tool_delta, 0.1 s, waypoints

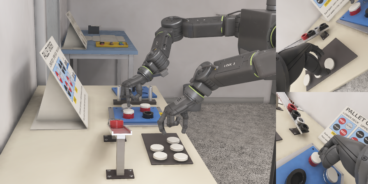R -20 412 1339, -13 96 -25, -89 -22 -40, 0, tips 17 37 67, 14 41 105, 5 37 62, -8 34 56, -19 32 50. L 124 428 1126, 0 100 0, 99 0 11, 49, tips 13 -8 105, 20 -70 105, 6 -70 105, -8 -34 55, -17 -33 50. Camera 476, 1 26 96, 100 -3 0

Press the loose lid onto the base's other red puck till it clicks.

R498500499500499500500t500500500i500500500m500500500r500500500l500500501 L502499500500500500501t500500500i500499500m500500500r500500499l500500500
